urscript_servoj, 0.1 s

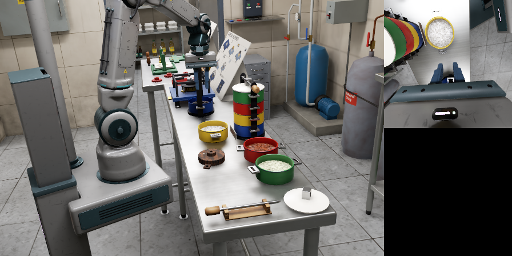R joints 6 8 30 112 -5 60 -40, 441 148 183, 0 0 -100, -91 41 0, 24. Torso joints 524. Base. Camera -201 -1028 568, 41 83 -38, 88 -47 -7
servoj([0.1080, 0.1447, 0.5231, 1.9612, -0.0803, 1.0555, -0.6992])
rq_move(198)
set_torso([0.524])
set_base([0.000, 0.000, 0.0000])

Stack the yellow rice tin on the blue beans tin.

servoj([0.1746, 0.0699, 0.4912, 2.1573, -0.0390, 0.9229, -0.8276])
set_base([0.000, 0.000, -0.0002])
